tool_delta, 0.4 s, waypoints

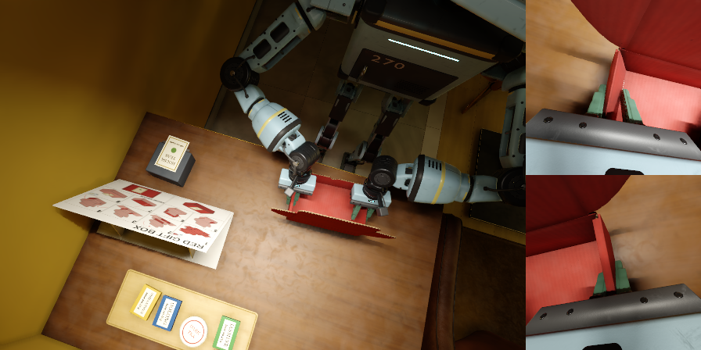R 100 1050 225, -11 89 -44, -97 -1 23, 9. L 319 1030 168, -11 87 -47, -97 0 22, 27. Base. Camera 1074, 0 96 29, 100 0 0

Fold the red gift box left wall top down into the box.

R498498504501501500491 L491490516500499500482 B500501500
